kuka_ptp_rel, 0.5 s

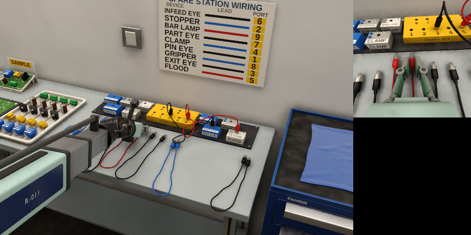R joints -7 74 96 96 -21 -15 -156, 867 80 18, 86 1 -50, 1 -100 0, 14. Torso joints 684. Base. Camera -130 -475 753, 79 33 -52, 39 -92 1

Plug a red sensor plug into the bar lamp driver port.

PTP_REL {A1 0.16, A2 2.52, A3 -3.4, A4 -3.4, A5 5.08, A6 -2.60, A7 -2.99}
GRIP(0.0)
